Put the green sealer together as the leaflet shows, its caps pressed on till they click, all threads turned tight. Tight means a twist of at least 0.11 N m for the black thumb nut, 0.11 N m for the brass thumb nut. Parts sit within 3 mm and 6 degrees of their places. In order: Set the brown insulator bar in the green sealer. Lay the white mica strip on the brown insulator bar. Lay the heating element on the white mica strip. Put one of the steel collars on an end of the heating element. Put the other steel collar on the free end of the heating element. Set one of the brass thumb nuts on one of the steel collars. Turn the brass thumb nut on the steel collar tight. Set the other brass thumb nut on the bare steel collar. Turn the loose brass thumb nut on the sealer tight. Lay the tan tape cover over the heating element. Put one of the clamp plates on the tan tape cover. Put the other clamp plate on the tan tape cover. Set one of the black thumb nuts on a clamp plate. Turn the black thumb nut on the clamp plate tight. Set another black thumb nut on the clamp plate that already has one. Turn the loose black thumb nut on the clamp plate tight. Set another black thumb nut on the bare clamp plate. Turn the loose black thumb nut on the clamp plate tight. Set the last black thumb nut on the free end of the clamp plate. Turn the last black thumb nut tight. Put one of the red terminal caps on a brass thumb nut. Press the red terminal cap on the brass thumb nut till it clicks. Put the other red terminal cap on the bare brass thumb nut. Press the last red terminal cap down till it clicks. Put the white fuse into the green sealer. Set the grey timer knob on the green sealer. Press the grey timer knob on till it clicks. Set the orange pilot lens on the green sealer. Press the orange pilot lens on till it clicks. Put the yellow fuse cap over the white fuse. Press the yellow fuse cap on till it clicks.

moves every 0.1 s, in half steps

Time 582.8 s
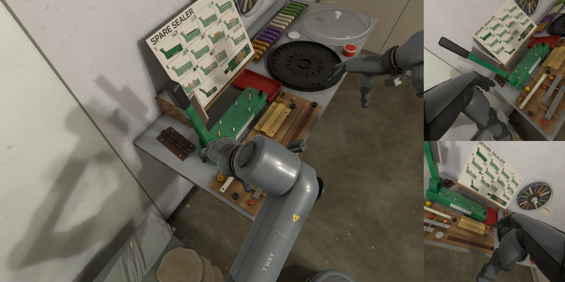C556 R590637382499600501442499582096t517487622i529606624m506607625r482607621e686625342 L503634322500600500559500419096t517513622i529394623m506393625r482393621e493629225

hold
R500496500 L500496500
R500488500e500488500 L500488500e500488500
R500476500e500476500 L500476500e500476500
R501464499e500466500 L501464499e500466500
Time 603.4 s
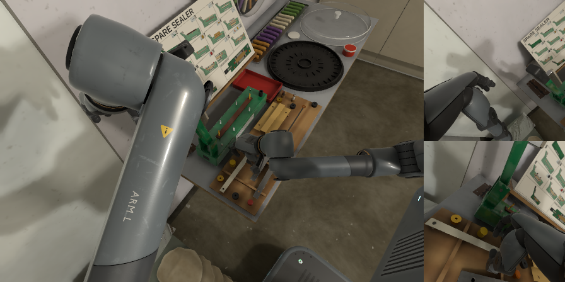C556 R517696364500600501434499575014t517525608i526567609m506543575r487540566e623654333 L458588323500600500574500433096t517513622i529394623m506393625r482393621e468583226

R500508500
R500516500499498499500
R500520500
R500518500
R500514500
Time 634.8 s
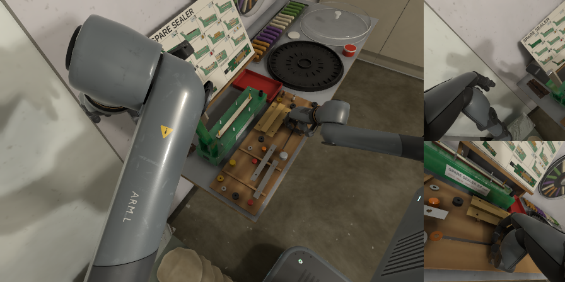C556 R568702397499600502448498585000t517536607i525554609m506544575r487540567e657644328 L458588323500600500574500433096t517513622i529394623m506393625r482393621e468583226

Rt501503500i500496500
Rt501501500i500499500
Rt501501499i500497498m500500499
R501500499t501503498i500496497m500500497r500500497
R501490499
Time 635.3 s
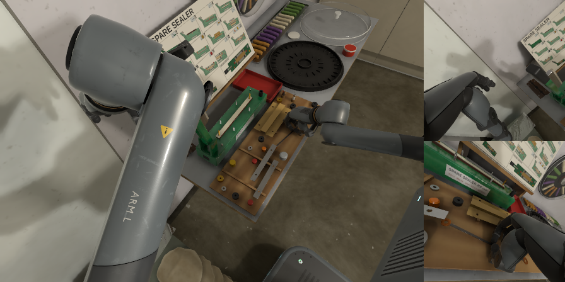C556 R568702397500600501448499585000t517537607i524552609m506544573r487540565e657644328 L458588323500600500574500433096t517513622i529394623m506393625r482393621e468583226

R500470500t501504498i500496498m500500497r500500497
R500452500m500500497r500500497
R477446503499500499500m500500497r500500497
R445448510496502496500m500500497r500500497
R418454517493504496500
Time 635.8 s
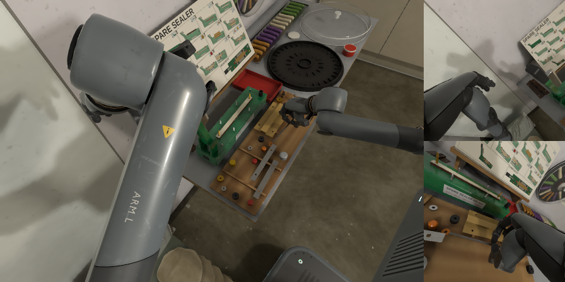C556 R560689398501600499449501586000t517537607i524552609m506544569r487540561e654644333 L458588323500600501574500433096t517513622i529394623m506393625r482393621e468583226

R408462519493504496500m500500497r500501498
R407464517493504496500
R407466514493504496500
R408466516494504497500m500501498r500501499
R407470517494506497500
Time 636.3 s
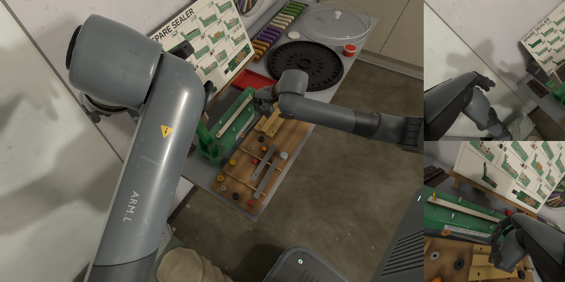C556 R535680403504600492453509588000t517537607i524552609m506545566r487542559e628646347 L458588323500600500574500433096t517513622i529394623m506393625r482393621e468583226

R407474517494506497500
R411480516494504497500e408476533
R424488514494502497500
R442498510496502499500
R465504507i500497499
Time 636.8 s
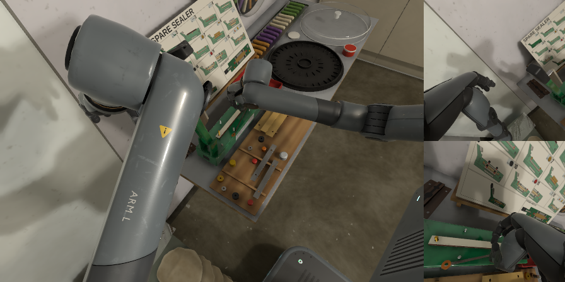C556 R514677406507599486456515588000t518539606i524550608m506545565r487542558e604641354 L458588323500600500574500433096t517513622i529394623m506393625r482393621e468583226

R486506503
R497504500
Rt500503499i500497498
R500502500
hold
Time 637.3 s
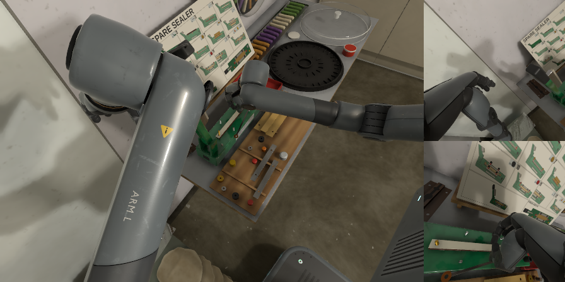C556 R513678406506599487456515589000t517539606i524550608m506545565r487542558e602640354 L458588323500600500574500433096t517513622i529394623m506393625r482393621e468583226

Rt501501500i500499499m500499501
Rm500499502r500499501
R503500500500502500500m500499503r500499502
Rt500502500i500498499
R500500500500500500500
Rt500501500i500500499m500500502r500500501
Rt500497500i500505500m500500504r500499503
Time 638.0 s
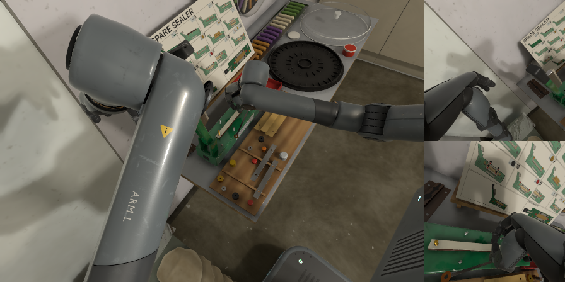C556 R513678406506599487457515589000t517539607i524550608m506544568r487541560e602640354 L458588323500600500574500433096t517513622i529394623m506393625r482393621e468583226

Rt500494500i501510500m500500506r500499505
Rt500493501i501510501m500500505r500499505
R501502496501498501500r500500504
R504504490504496504500t500500501i500501500
R510510482507492507500t500499500i500501500
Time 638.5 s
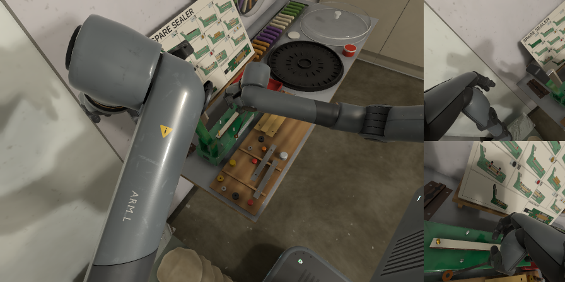C556 R513678405505599488455513588004t517532608i525561609m506544574r487540567e604641353 L458588323500600500574500433096t517513622i529394623m506393625r482393621e468583226

R516514476511488511500i500500499
R517518469514484514500i500501500
R520522463517482517500
R518522465516484516500i500500501
R514516472513488513500
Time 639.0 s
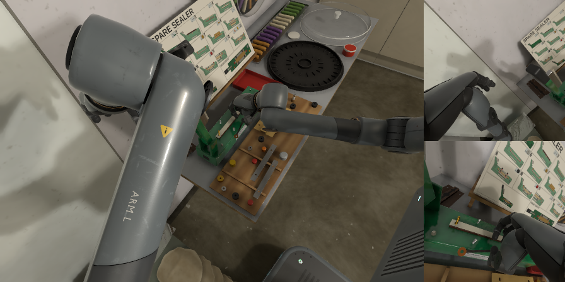C556 R517683398493600502442495582004t517532608i525561609m506544574r487540567e619647347 L458588323500600500574500433096t517513622i529394623m506393625r482393621e468583226

R507510482509492508500
R503506492
R501502499500498503500
Rt500501500
hold
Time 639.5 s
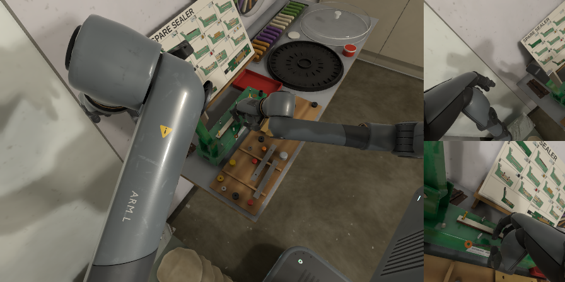C556 R518685395488599505439489579004t517532608i525561609m506544574r487540567e624648344 L458588323500600500574500433096t517513622i529394623m506393625r482393621e468583226

hold
hold
R500502500
R501506499501500499500
R501512499
R500514500
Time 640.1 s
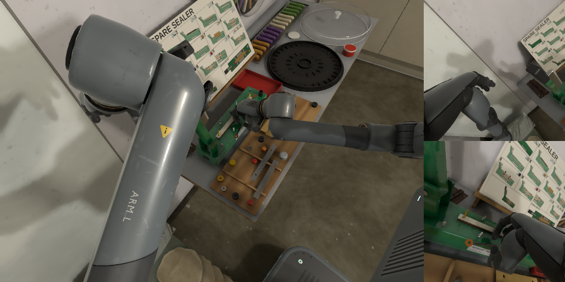C556 R519686395489599506439489579003t517532608i525561609m506544574r487540567e624648344 L458588323500600500574500433096t517513622i529394623m506393625r482393621e468583226

R500514500
R500510500
R500508500
R500504500
Rt500502500i500497500
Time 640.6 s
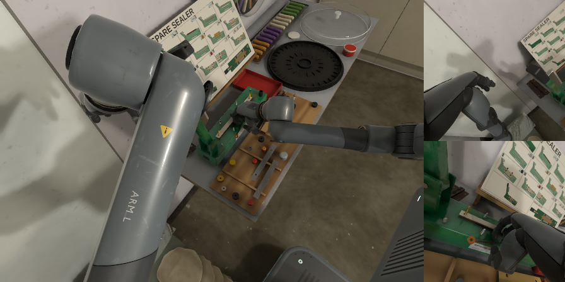C556 R518689395489599506439489579003t517532608i525561609m506544574r487540567e624649343 L458588323500600500574500433096t517513622i529394623m506393625r482393621e468583226

Rt500504500i499494500
R500500500t500504500
Rt500504500i499494499
R499502501t500503500i500499499
R497502500t500503500
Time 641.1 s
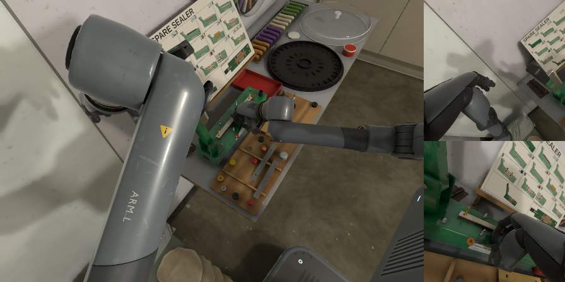C556 R518689396489599506439489579000t517537608i525555609m506544574r487540567e623649344 L458588323500600500574500433096t517513622i529394623m506393625r482393621e468583226

R497500500t500504500
Rt501500499i500498500
Rt501502498i500496499m500500498r500500498
Rt501503497i500495498m500500497r500500497
Rt501505498i500495498
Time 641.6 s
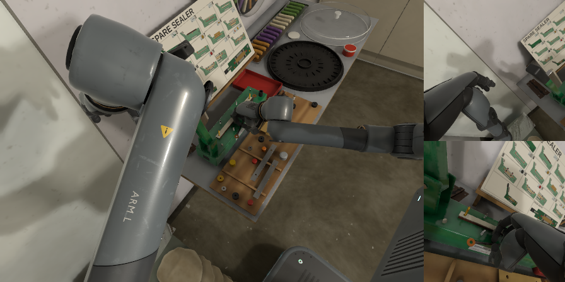C556 R518689396489599506439489579000t517537608i525554609m506544573r487540565e623649344 L458588323500600500574500433096t517513622i529394623m506393625r482393621e468583226

Rm500500497r500500497
R500500500t501505498m500500497r500500497
Rm500500497r500500497
R500498500m500500497r500500497
R500494500m500500497r500500497
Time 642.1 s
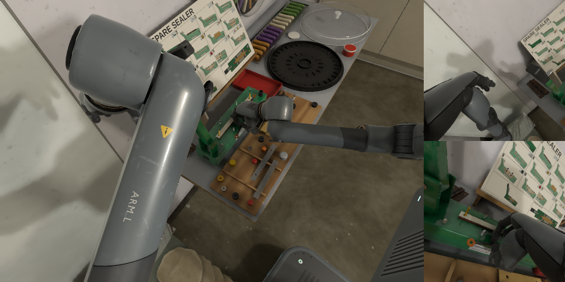C556 R518689396489599506439489579000t517537608i525554609m506544568r487540561e623649344 L458588323500600500574500433096t517513622i529394623m506393625r482393621e468583226

R500488500t501506497m500500497
R500486500m500500497r500501498
R500488500i500497498m500500497r500501498
R500494500t501503499m500501498
R500496500r500501499
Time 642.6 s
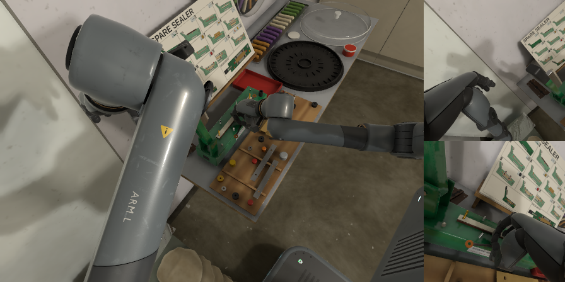C556 R518686396489599506439489579000t517540606i524551608m506544564r487541557e623648344 L458588323500600500574500433096t517513622i529394623m506393625r482393621e468583226

Rr500501499
Rt501500500i500499500m500500501r500501500
Rm500500503r500500502
Rm500499503r500499503
Rt500501500m500499503r500499503
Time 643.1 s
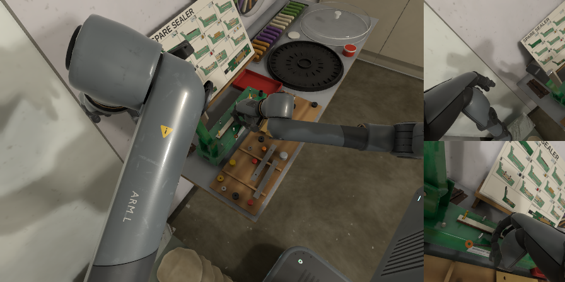C556 R518686396489599506439489579000t517540607i524551608m506544566r487542559e623648344 L458588323500600500574500433096t517513622i529394623m506393625r482393621e468583226

hold
Rm500500502r500500501
Rr500500501
R501496499500496500500
R500492497500492497500
R499488496500486497500e509488520
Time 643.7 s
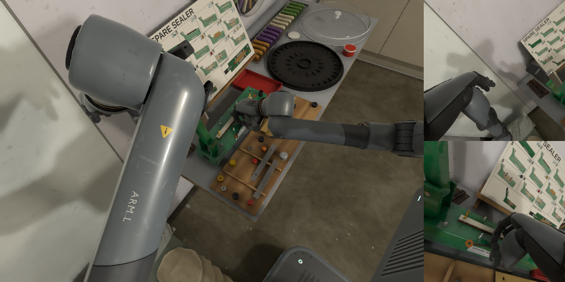C556 R518685395490599506436489576000t517540607i524551608m506544569r487541561e623648345 L458588323500600500574500433096t517513622i529394623m506393625r482393621e468583226

R499486496500482497500
R497482494500478497500
R497480492500476497500
R499482493499480496500
R499486496500486497500
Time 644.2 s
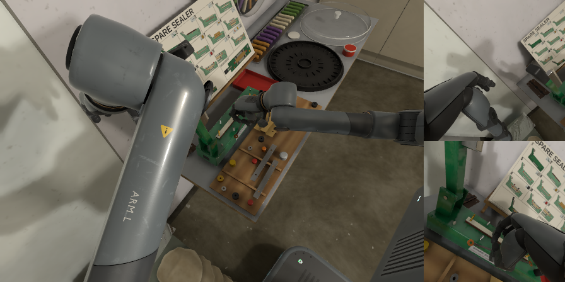C556 R517680394492600504422491562000t517540607i524551608m506544569r487541561e626644351 L458588323500600500574500433096t517513622i529394623m506393625r482393621e468583226

hold
R500498500500498500500
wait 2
Ri500499500
Rt500498503i500503505
Rt499486512i501521516m500500502r500500501
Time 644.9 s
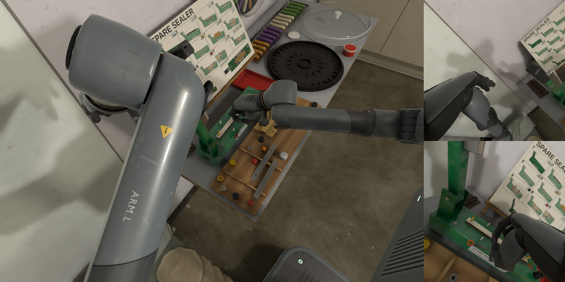C556 R517680394492600504421491561000t517538609i524553611m506544569r487541561e626643352 L458588323500600500574500433096t517513622i529394623m506393625r482393621e468583226

Rt498466517i503542517m500500504r500499503
Rt500455512i504545510m500500506r500499505
Rt502465504r500499505
Rt502479498i501514497
Rt501490498i501507498
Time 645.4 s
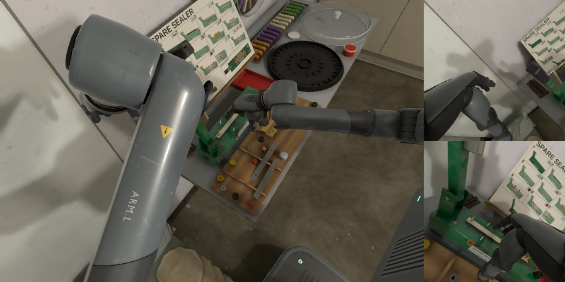C556 R517680394492600504421491561065t517491623i529602625m506544575r487540567e626643352 L458588323500600500574500433096t517513622i529394623m506393625r482393621e468583226

hold
Rt500497499
R500498497500498500500t499509501i499492501
R499494496500490497500t500515501i499488501
R499492496500482497500t500517501i499489501
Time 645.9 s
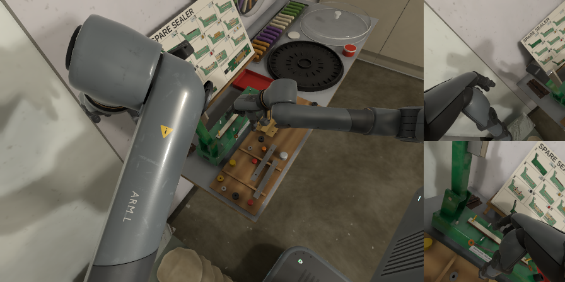C556 R517679393493600504418492557054t517499623i528596625m506544575r487540567e626642353 L458588323500600500574500433096t517513622i529394623m506393625r482393621e468583226

R497492492500470494500t500513500i499489500
R496494487499458493500t500513500i499488500
R496494484500450492500t500514500i499489500
R494498483500444492500t500514500i499489500
R493500482499440490500t500510500i499488500
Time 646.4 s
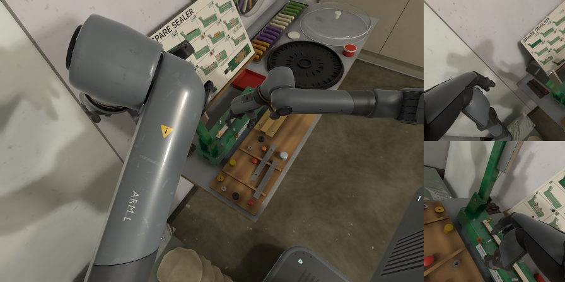C556 R515678389499600502401499516026t517519623i526579625m506544575r487540567e626634362 L458588323500600500574500433096t517513622i529394623m506393625r482393621e468583226

R493500482499440490500t500507500i499488500
R494502483499444490500t500498500i500497500
R494502483500448492500i500499500
R496506487500458494500t500501500i500497500
R496506490500470494500t500502500i500495499
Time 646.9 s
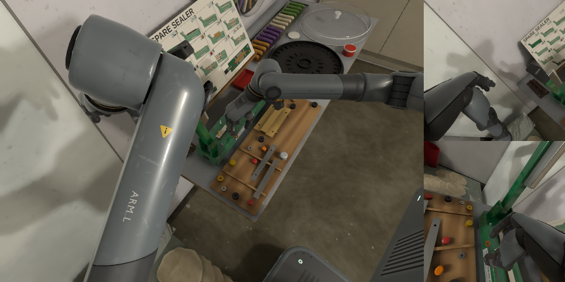C556 R514679385506600503405507469020t517521624i526571625m506544575r487540567e619626369 L458588323500600500574500433096t517513622i529394623m506393625r482393621e468583226

R497506494500484497500t500501500i500499500
R500504497500494500500t500501500i500499500
R501502499500498500500t500504499i500496499m500500499r500500499
Rt500502500i500499500m500500501r500501500
R500500500t500503500i500497500m500500499r500500499
Rt500499501i500502501m500500501r500500501
Rt500500501
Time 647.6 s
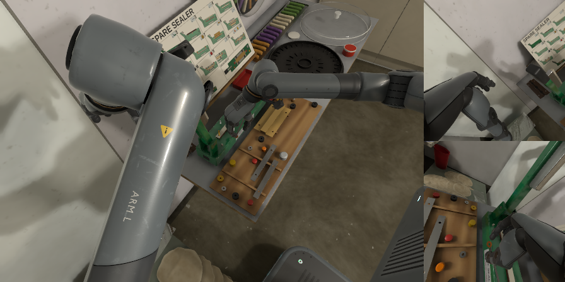C556 R514680384507600504407508464016t517524624i525568625m506544575r487540567e617626370 L458588323500600500574500433096t517513622i529394623m506393625r482393621e468583226

Ri500502500
R500500500
hold
R500502500t500500499
R499508499499500499500
R497514497
R499516499
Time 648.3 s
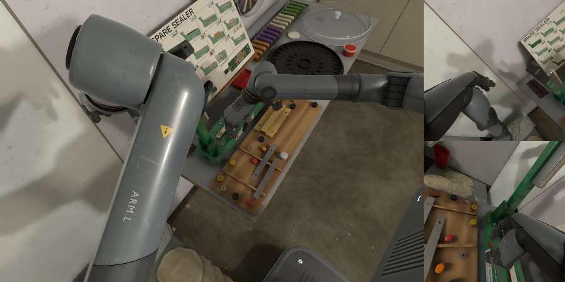C556 R513682384507600503407508464016t517524623i525569625m506544575r487540567e616626369 L458588323500600500574500433096t517513622i529394623m506393625r482393621e468583226

R500516500
R500510500
R501504501
R504502504
R504502507
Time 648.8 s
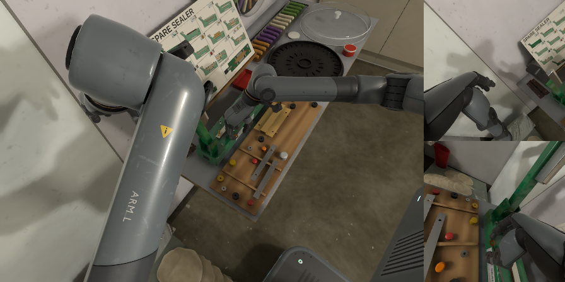C556 R514684384507600503407508464016t517524623i525569625m506544575r487540567e616627369 L458588323500600500574500433096t517513622i529394623m506393625r482393621e468583226

R506500511
R507498516
R507500518
R509500520
R510498524
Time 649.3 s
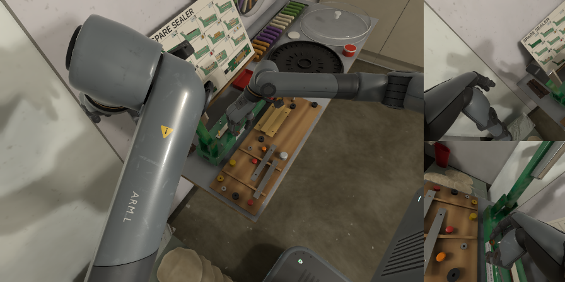C556 R516684389507600503407508464016t517524623i525568625m506544575r487540567e617626369 L458588323500600501574500433096t517513622i529394623m506393625r482393621e468583226

R510500527
R510502530
R511502528
R514502528501500499500
R514502528
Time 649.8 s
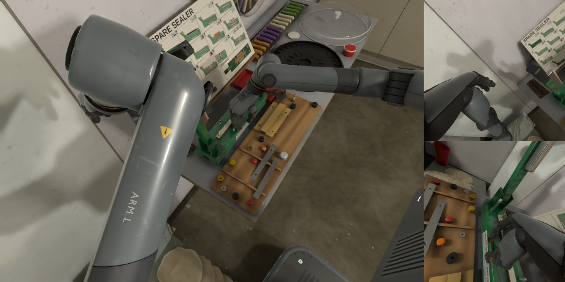C556 R519683396507600503407508464016t517524623i526570625m506544575r487540567e617625370 L458588323500600501574500433096t517513622i529394623m506393625r482393621e468583226

R513502530
R513502530
R513502527i500499500
R513502524
R511502523
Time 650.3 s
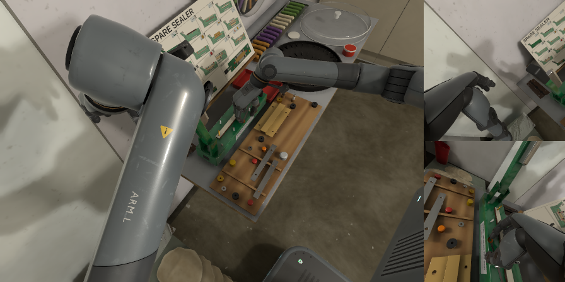C556 R522683403508600503407508464016t517524623i526570625m506544575r487540567e617623371 L458588323500600500574500433096t517513622i529394623m506393625r482393621e468583226

R510502521i500498500
R507504518
R506504514i500497500
hold
R501500501
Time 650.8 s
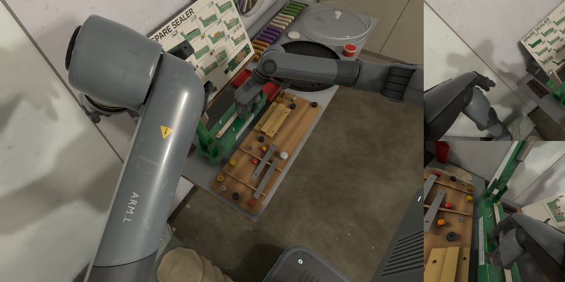C556 R524683407508600503407508464016t517524623i525569625m506544575r487540567e617622372 L458588323500600501574500433096t517513622i529394623m506393625r482393621e468583226

R500494497
R499484493i500498499
R499470493
R499464496i500501500
R500470497
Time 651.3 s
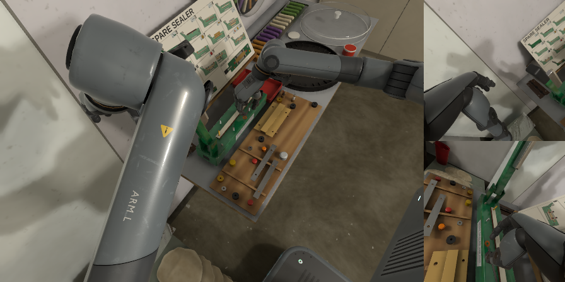C556 R523677406508600504407509464015t517524623i525568625m506544575r487540567e618621373 L458588323500600500574500433096t517513622i529394623m506393625r482393621e468583226

R499480499
Ri500501500
hold
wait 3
Ri500501500
Rt500494502i501507502
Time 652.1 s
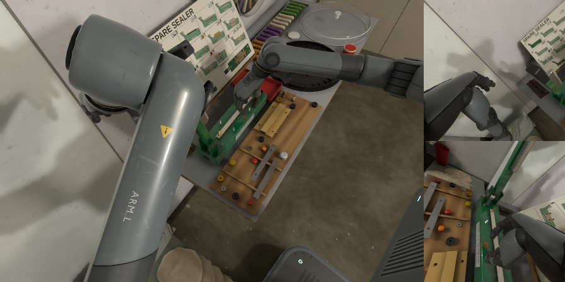C556 R523675406508600503407509464016t517524623i526569625m506544575r487540567e618620373 L458588323500600500574500433096t517513622i529394623m506393625r482393621e468583226

Rt499482502i501516502
Rt500475501i503528500
Rt501473498i503528497
Ri502518497
Rt500487497
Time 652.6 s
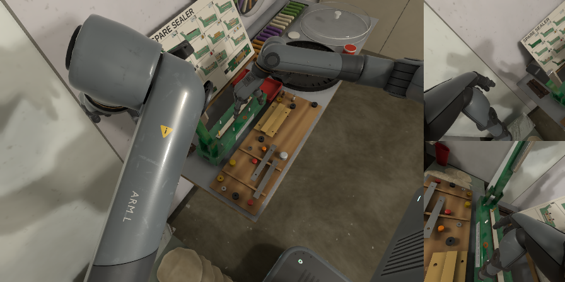C556 R523676406508600503407509464064t518493623i529602624m506544575r487540567e618620373 L458588323500600500574500433096t517513622i529394623m506393625r482393621e468583226

Ri500503500
hold
Ri500502500
R500498500500504500500t500510501i499491501
R501500504500512500500t500515501i499485501
R504502507500522503500t500516497i499489501
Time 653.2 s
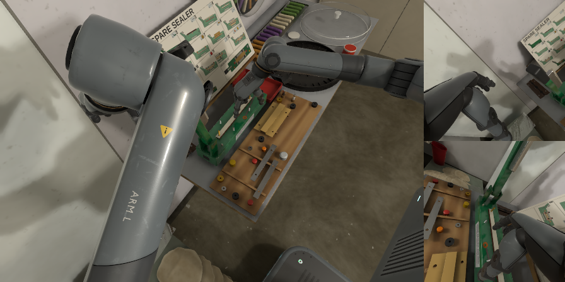C556 R523675406508600503406509468057t517496623i528595625m506544575r487540567e619620373 L458588323500600500574500433096t517513622i529394623m506393625r482393621e468583226

R507504513500534503500t500513491i499491494
R509506517500546503500t500513485i499489487
R509508523501556504500t500511487i499488484
R510508527503562506500t500511492i499490489
R511508528503564506500t500510497i499490495
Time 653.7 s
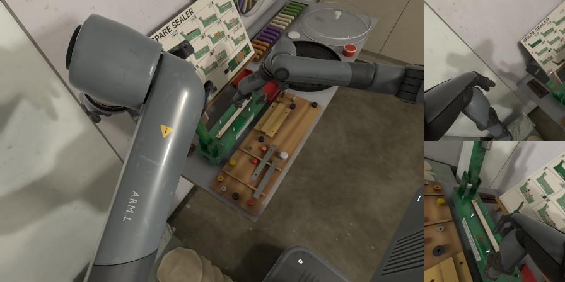C556 R526677411505600501401505513027t517517608i527577610m506544575r487540567e627624370 L458588323500600500574500433096t517513622i529394623m506393625r482393621e468583226

R511510531501564504500t500511499i499489499
R513512535501564504500t500510500i499488500
R516512541503564503500i500495500
R518514547503562503500t500504500i500495500
R521516552503552503500t500499500i500499499
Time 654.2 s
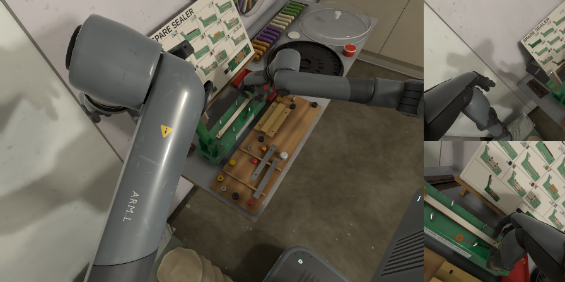C556 R530680422502600500426501567008t517530608i526565609m506544575r487540567e627631365 L458588323500600500574500433096t517513622i529394623m506393625r482393621e468583226

R521518552501536501500t500495499i500495498m500500498r500500498
R524516547500522500500t500498500i500498501m500500499r500500499
R530512544501512499500t500499500i500503503 L503500506
R531510540t500504500i500503503m500500499 L510500516
R528512531499504499500t500506498i500501501m500500497r500500497 L513498521499502501500
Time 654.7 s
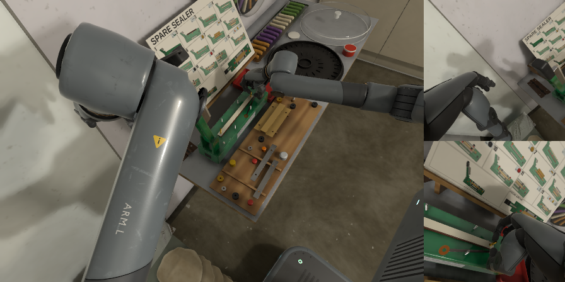C556 R531682429499600501438499579006t517528607i525557606m506544574r487540566e624633364 L457588321500600501574500433096t517513622i529394623m506393625r482393621e468583226

R525512523
R518510516t500504499m500500497r500500497 L503500506
R516510513t500499501i500505503m500500503r500500503 L501500501
Ri501506504
R514510511i501507505 L507498504
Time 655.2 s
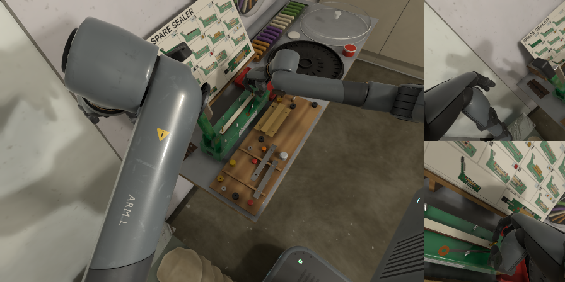C556 R532682430500600501440499580002t517532607i525557605m506544574r487540566e625633364 L457588323500600501574500432096t517513622i529394623m506393625r482393621e468583227

R513508510i501507505
R507506507i501506504 L501500504500498500500
R496500499500498500500i500501501 L499500499
R492498494i500498499 L494500492
R493498493i500497498
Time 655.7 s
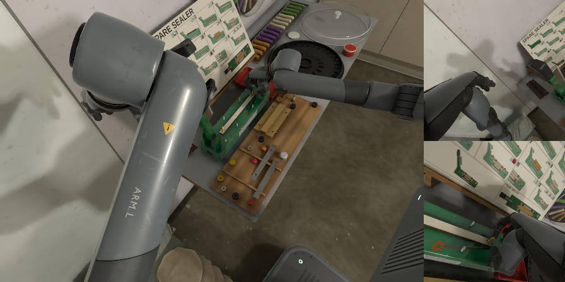C556 R534683432500600501440500580007t517531607i525564610m506544575r487540567e625633364 L458588324500600501574500433096t517513622i529394623m506393625r482393621e468583226

L499500496
R503500506i500499499
R511500520500498500500 L503500503
R516500524
R513500516 L501500501
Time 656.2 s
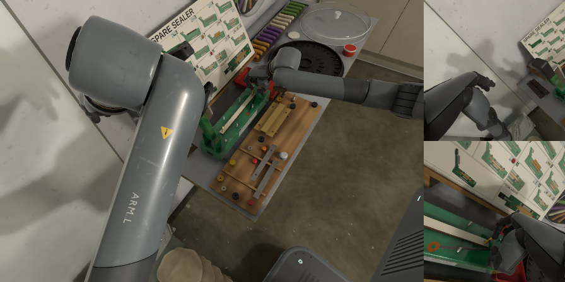C556 R535683434501600501439500579005t517531607i525562609m506544575r487540567e625632364 L458588323500600501574501433096t517513622i529394623m506393625r482393621e468583226

R506498506
R503498503
hold
hold
hold
hold
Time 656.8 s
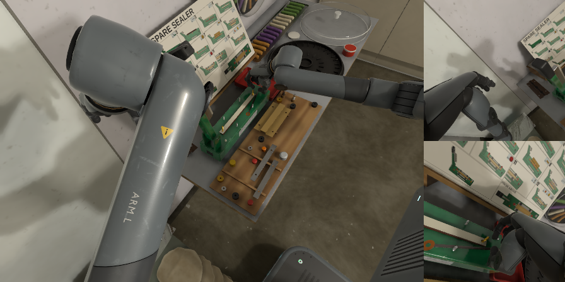C556 R536683435501600501439500579005t517531607i525562609m506544575r487540567e625631365 L458588323500600501574500433096t517513622i529394623m506393625r482393621e468583226

R503500500500502503500
R507500501
R507500501500502500500e508494503
hold
hold
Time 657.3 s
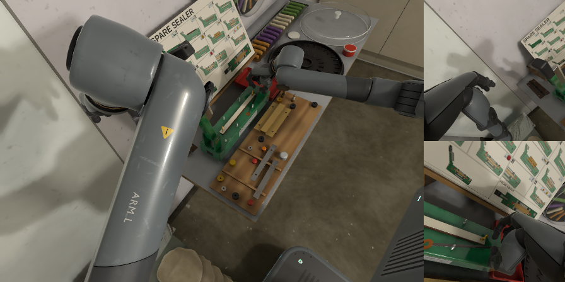C556 R537683436500600501440499580005t517531607i525562609m506544575r487540567e626631365 L458588323500600501574501433096t517513622i529394623m506393625r482393621e468583226

hold
hold
R501500499
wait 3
R501508501500502500500
R503516500
